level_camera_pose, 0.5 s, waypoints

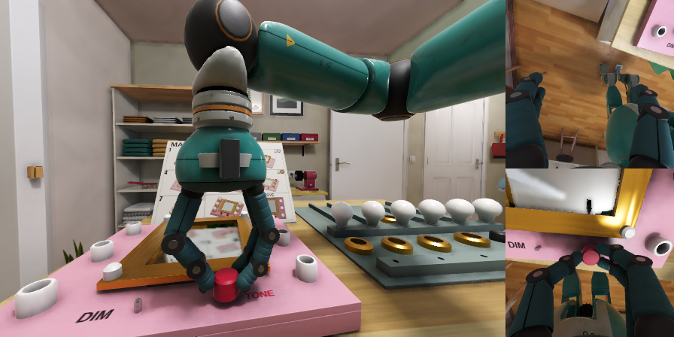R -30 113 174, 1 100 0, 96 0 30, 18, tips 0 -18 145, 12 17 146, -12 17 146. L -358 -44 14, 0 100 0, 94 0 34, 126, tips 0 75 145, 12 -74 147, -12 -74 147. Base. Head -20 2. Camera 174, 0 3 100, 100 0 0
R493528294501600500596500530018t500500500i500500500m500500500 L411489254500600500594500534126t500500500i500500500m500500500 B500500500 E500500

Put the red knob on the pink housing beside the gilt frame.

R493530294501600500596499530003t500512495i500491497m500491497
